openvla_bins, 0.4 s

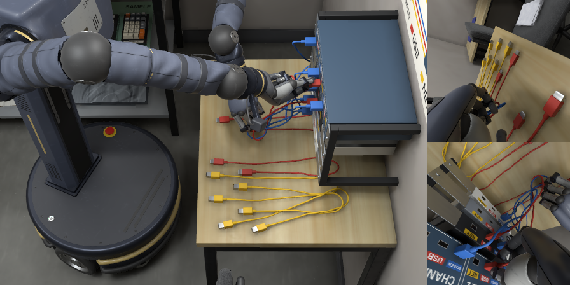R 213 -133 1455, 94 -30 18, -7 35 93, 0, tips 13 40 124, 16 56 126, 7 45 63, -10 42 56, -22 42 51. L 102 -57 1650, 52 51 69, 10 -83 54, 16, tips 18 -25 106, 17 -69 107, 6 -44 74, -10 -40 66, -21 -39 60. Camera 1394, -3 -55 -84

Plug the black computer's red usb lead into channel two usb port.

128 128 128 128 128 128 0 128 128 128 128 128 128 128 128 128 128 128 128 128 128 128 125 129 130 128 127 126 43 128 128 128 128 128 128 128 128 128 128 128 128 128 128 128
